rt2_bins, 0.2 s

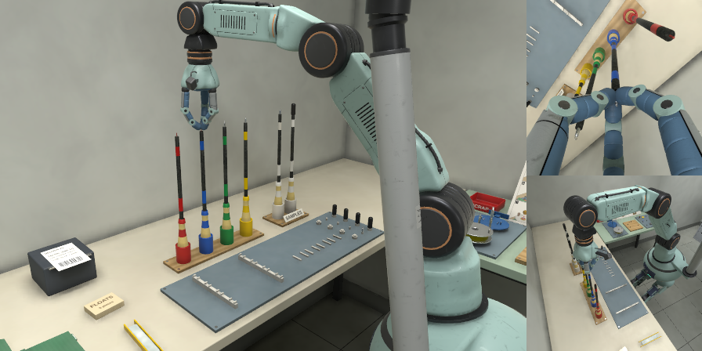R 538 100 358, 2 -1 -100, 99 17 2, 0, tips 0 -6 146, 8 5 146, -7 3 146. Base. Camera -342 762 603, 67 -67 -33, -71 -71 1

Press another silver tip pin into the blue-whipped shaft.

0 128 128 126 128 128 128 255 128 128 128 128 128 128 129 128 127 128 128 128
